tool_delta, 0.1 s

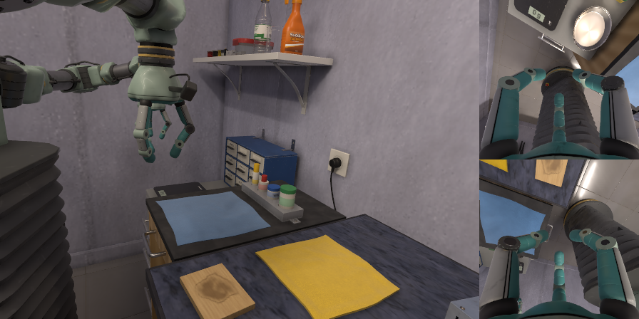R -141 141 498, 0 100 0, -95 0 -30, 40, tips 0 -28 146, 24 14 147, -24 14 147. L -299 218 985, 0 100 0, 100 0 -5, 49, tips 0 33 147, 28 -16 147, -28 -16 147. Base. Camera 529, 2 28 96, 100 -7 0

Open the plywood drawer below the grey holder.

R501500500500500500501t500500500i500500500m500500500 L499500500500500500501t500500500i500500500m500500500 B474489568
